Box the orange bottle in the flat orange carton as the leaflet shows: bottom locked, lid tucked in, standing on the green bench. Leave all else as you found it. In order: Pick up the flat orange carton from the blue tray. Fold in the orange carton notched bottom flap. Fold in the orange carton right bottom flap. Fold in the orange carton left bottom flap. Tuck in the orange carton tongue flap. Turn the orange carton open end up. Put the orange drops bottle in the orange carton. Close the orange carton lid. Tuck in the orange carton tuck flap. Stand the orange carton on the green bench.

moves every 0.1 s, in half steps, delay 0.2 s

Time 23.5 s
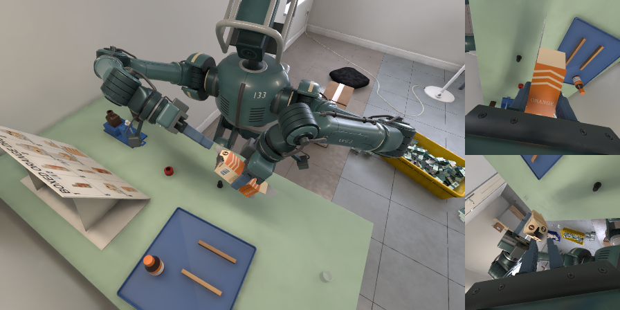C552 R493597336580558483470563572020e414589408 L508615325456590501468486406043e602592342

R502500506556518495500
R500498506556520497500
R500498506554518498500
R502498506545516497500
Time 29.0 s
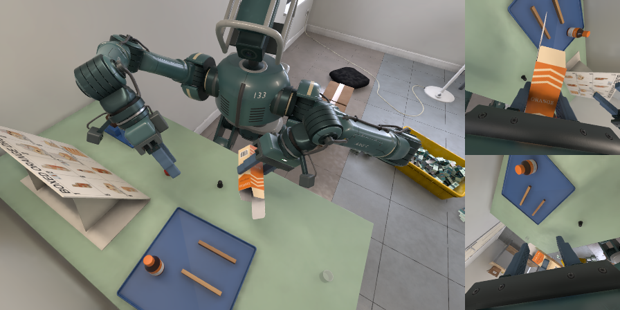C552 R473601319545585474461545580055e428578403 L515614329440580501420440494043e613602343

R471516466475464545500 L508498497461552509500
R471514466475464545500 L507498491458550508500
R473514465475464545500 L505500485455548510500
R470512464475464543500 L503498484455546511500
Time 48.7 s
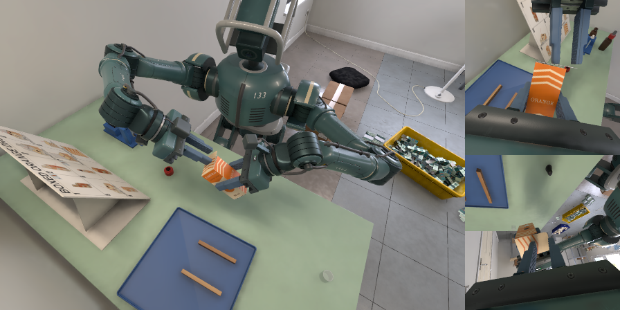C552 R492605333575566498502500600024e423584402 L497615325422563506519514597043e606615337

R494496483489514500537
R497498491494508500500
hold
R500500500
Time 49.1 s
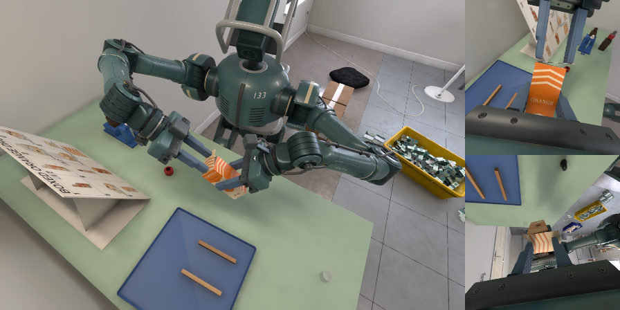C552 R491604328574565484513510599042e422582405 L497615325422563506519514597043e606615337

hold
hold
R502502499
R512510498504496499500
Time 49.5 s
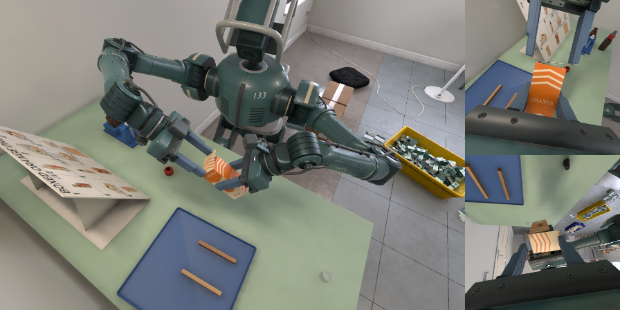C552 R491604327574565482514511598061e421582406 L497615325422563506519514597043e606615337

R523520494510490499500
R525522493513486500500
R520516495511486500500
R503502497508488499500
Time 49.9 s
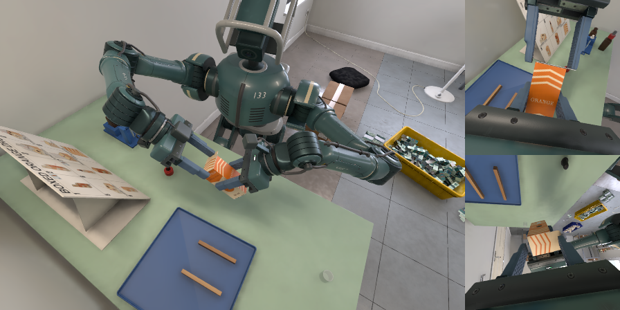C552 R494606327575565487511507599061e423583403 L497615325422563506519514597043e606615337

R489490498506492500500
R483486495
R483486493
R487490492492510501500
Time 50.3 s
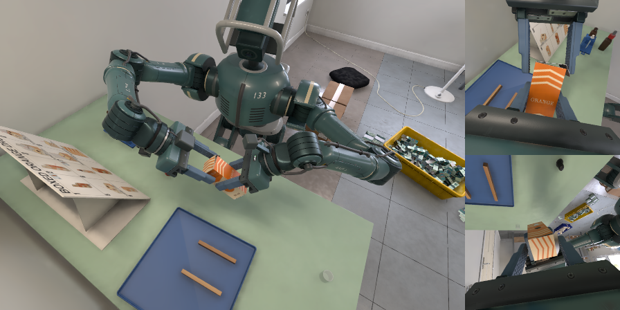C552 R495607326576565498503501600061e428585397 L497615325422563506519514597043e606615337

R490492491483520500500
R492492496478526499500
R492494503477526502467e463474557
R495496510479524501500
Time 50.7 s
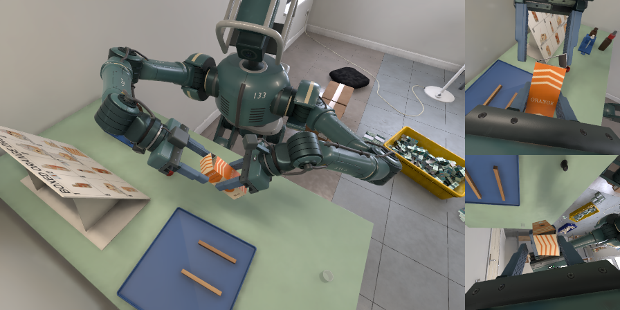C552 R492605324575565489509506599061e426584400 L497615325422563506519514597043e606615337

R499498515483520500500
R502500516487516500500
R503502514490514501500
R503502508494508500500
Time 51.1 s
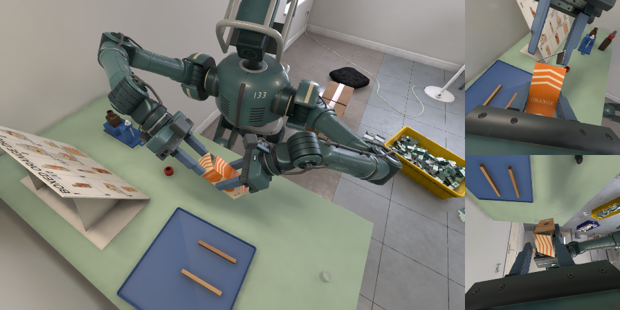C552 R491604326571562466527521594038e418579412 L497615325422563506519514597043e606615337

hold
R498500501
hold
hold
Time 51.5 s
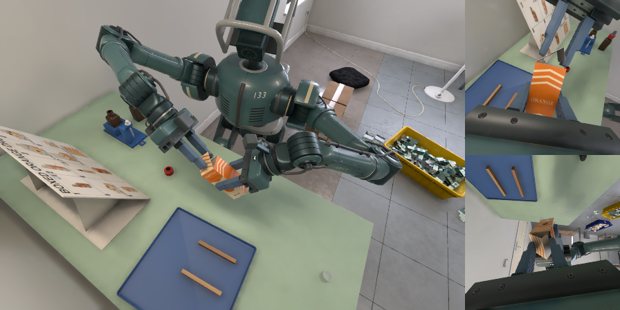C552 R491604328568560458533526591028e416578416 L497615325422563506519514597043e606615337

hold
hold
R503502501503494501500
R504504501506488500500
R506504500513486500500
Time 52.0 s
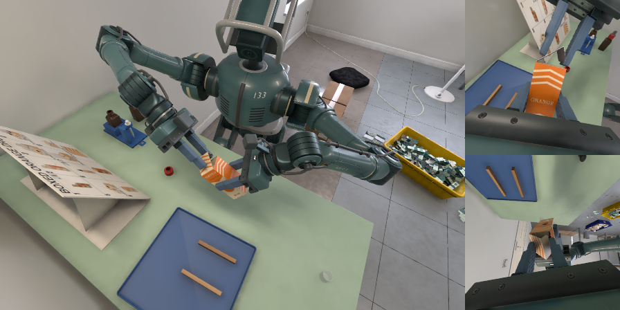C552 R491604328568560458533526591028e416578416 L497615325422563506519514597043e606615337

R504504501515486499500
R503502501511488500500
R501502502506490500500
R501500502504494501500
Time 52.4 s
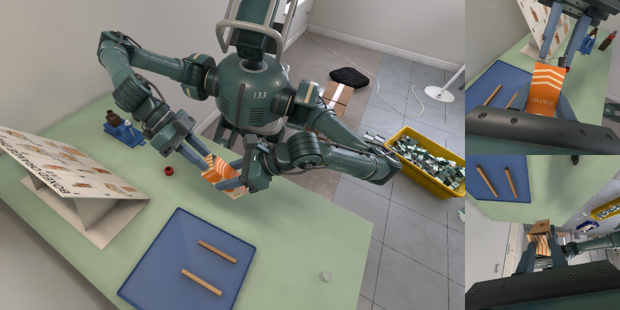C552 R492604328572563470524519595028e418580411 L497615325422563506519514597043e606615337

R501502504504496501500
R503500503506494500500
R503500501508492499500
hold
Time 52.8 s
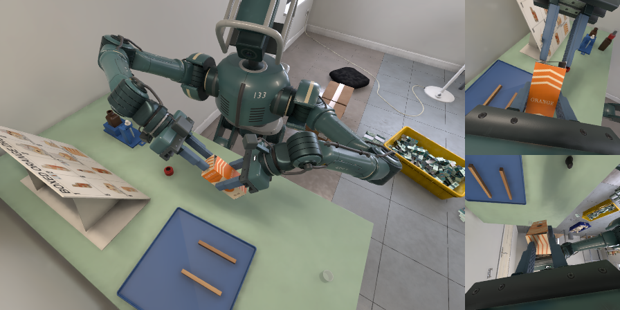C552 R492605329573564477518514597028e419581409 L497615325422563506519514597043e606615337

R501502502
R501500502500498500500
hold
hold
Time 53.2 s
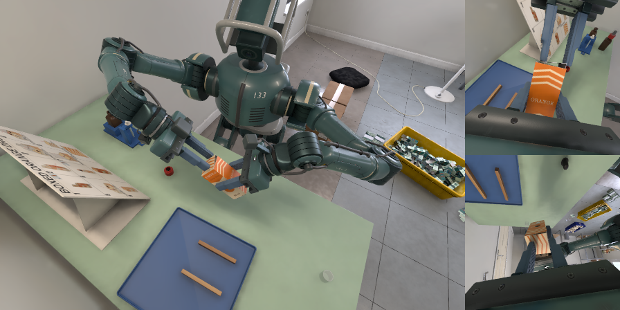C552 R492605329574565482515511598028e420582407 L497615325422563506519514597043e606615337

hold
R496496499497504499500
R491492499496506499500
R490492491492510501500
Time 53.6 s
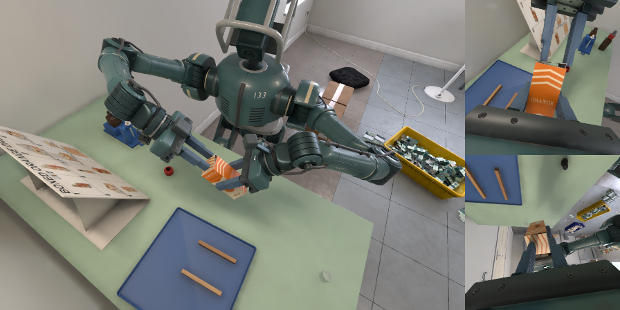C552 R492605329574565482514511598028e420582406 L497615325422563506519514597043e606615337

R493498481490512501500
R502504482494508500500
R511510490
R511508496
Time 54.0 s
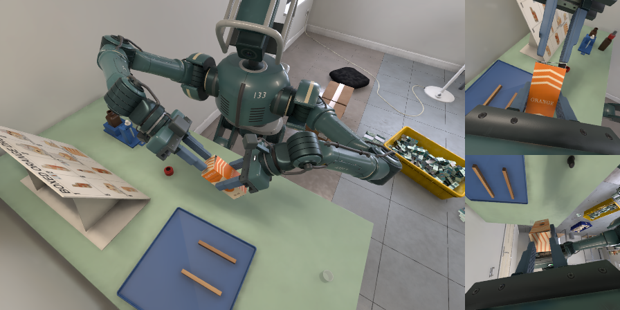C552 R491604327572564474521516596028e419581409 L497615325422563506519514597043e606615337

R504502499
R497498503502498499500
R493494505504494499520
R494494506506494500500
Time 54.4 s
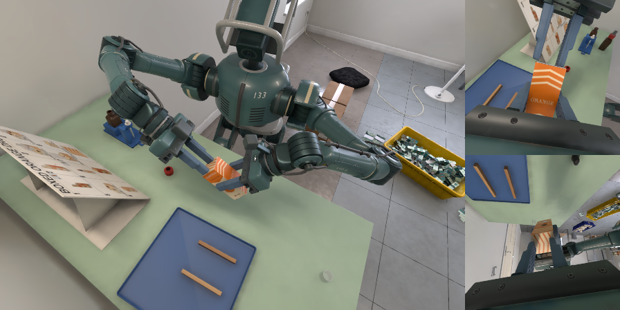C552 R492605326572563473522517596028e420581408 L498615325422563506519514597043e606615337

R498496505506494500527
R499498504
hold
hold
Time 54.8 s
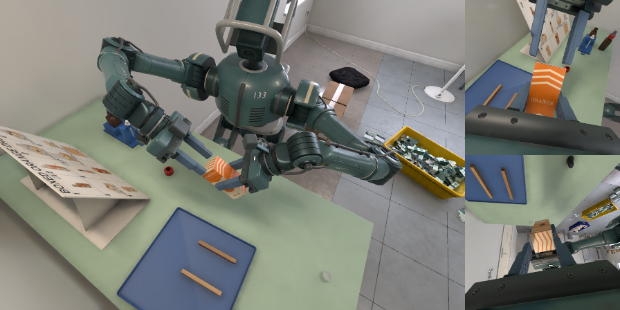C552 R491604327573564478518513598049e420582407 L497615325422563506519514597043e606615337

R504502499
R515512495e507496495
R525524493e511498490
R529524492
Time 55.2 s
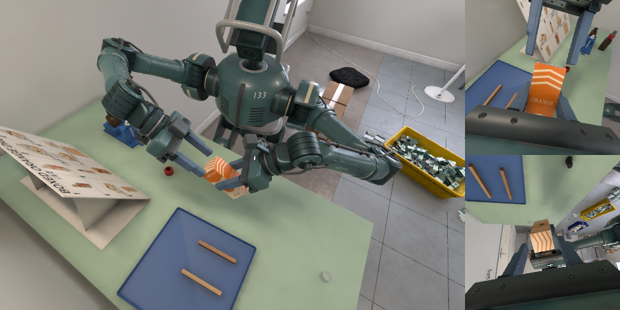C552 R491604327574564479517513598058e420582407 L497615325422563506519514597043e606615337

R525522491
R513512495
R504504501
hold
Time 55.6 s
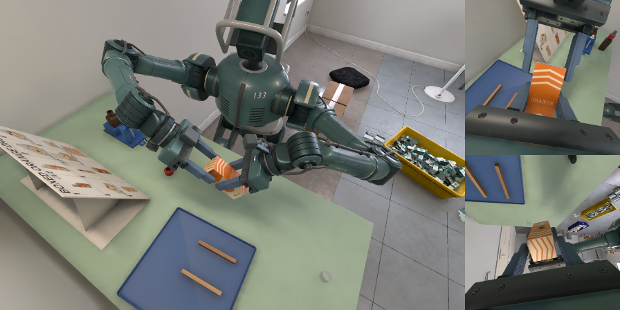C552 R497609325574564479517513598058e423582404 L497615325422563506519514597043e606615337

hold
hold
R500500500500500500497
hold
hold
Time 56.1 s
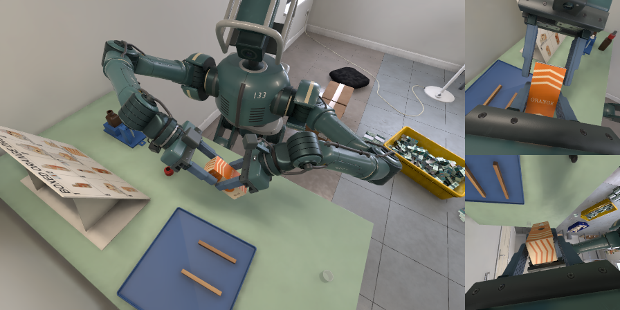C552 R498609325574564479517513598058e423582404 L497615325422563506519514597043e606615337

R500500500500500500497
hold
R500500500500500500497
hold
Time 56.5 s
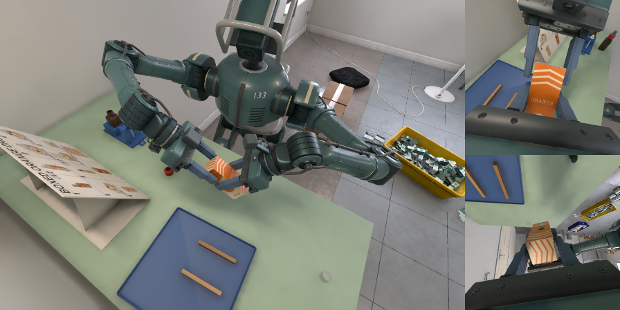C552 R498609325574564479517513598052e423582404 L497615325422563506519514597043e606615337

R500500500500500500497
hold
R500500500500500500497
hold
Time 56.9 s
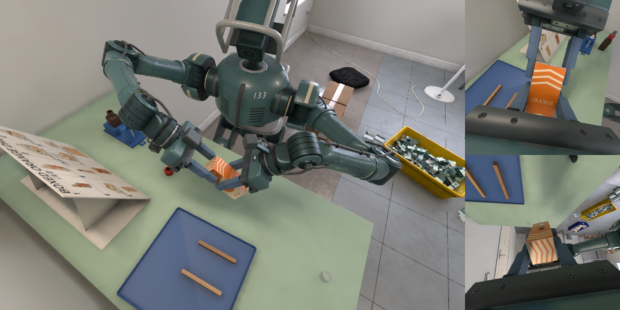C552 R498609325574564479517513598046e423582404 L497615325422563506519514597043e606615337

R500500500500500500497
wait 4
L500500500500500500518
hold
hold
hold
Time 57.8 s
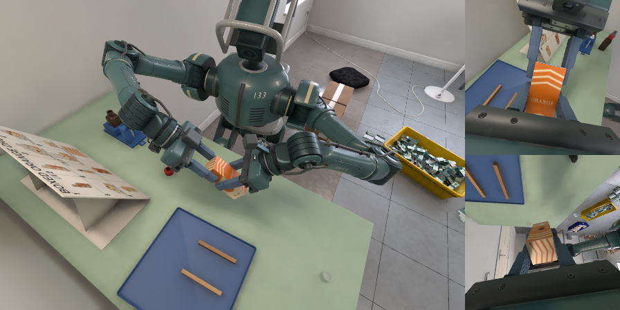C552 R498609325574564479517513598044e423582404 L497615325422563506519514597047e606615337

hold
hold
R507506502503500508500 L511492500500500500504
R518520504505500521500 L527478499
R532534508511500537500 L547462496
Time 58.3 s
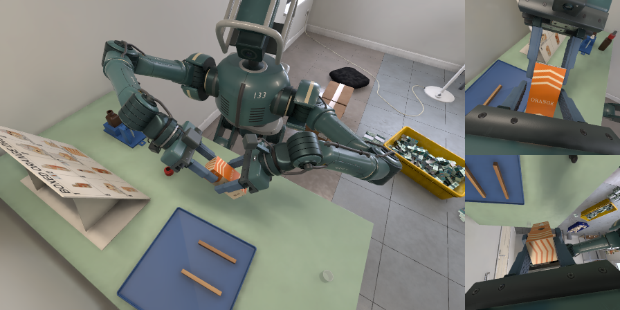C552 R498609325574564479517513598044e423582404 L497615325422563506519514597061e606615337

R539544510515500548500 L563454493
R544554510517500554500 L571448492
R546556511515500556500e620464473 L573452491
R544560510515500556500 L569460491
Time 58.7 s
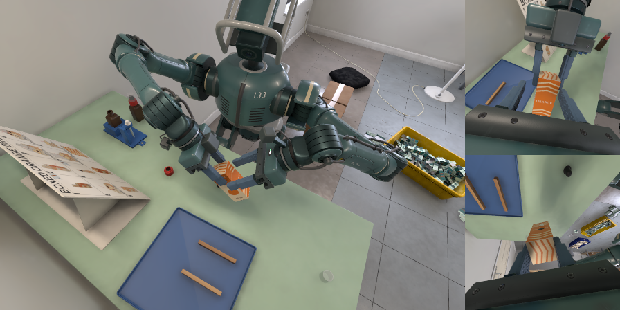C552 R504617327555582485514509599044e435575400 L507608324422563506519514597065e611613339

R542564511514500552500 L558470490
R535566509511500543500 L538480493
R523562507509500531500 L516490497
R512548504505502520500e533526478
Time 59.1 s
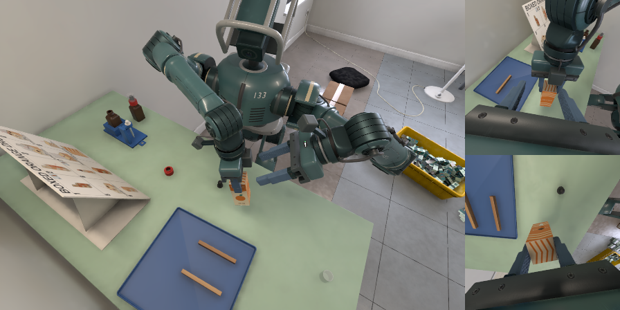C552 R512628329521598494512503599044e461571393 L520600322422563506519514597065e617612343

R504524501
hold
hold
hold
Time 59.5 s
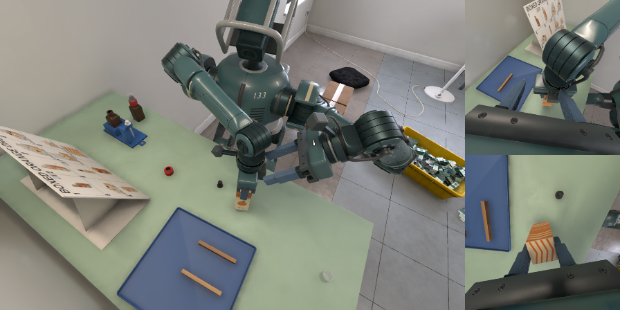C552 R517640330500600499512501599044e470576389 L523598321422563506519514597065e618612344

R500500500
hold
hold
R500500500
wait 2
L516494497
L533488493
R500504500 L549482487501500502500e520498514
